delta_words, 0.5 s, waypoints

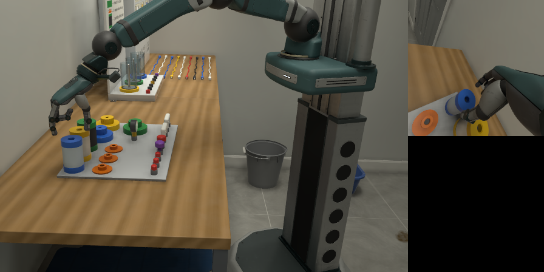R -338 391 1012, 0 100 0, -88 0 -48, 45, tips 15 6 124, 15 88 126, 6 43 74. Base. Camera 518, 1 37 93, 100 -3 0

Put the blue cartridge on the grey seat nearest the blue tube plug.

R left 2 down 19 near 1 tipaway 0 open 1t500500500i500500500m500500500 B500500500
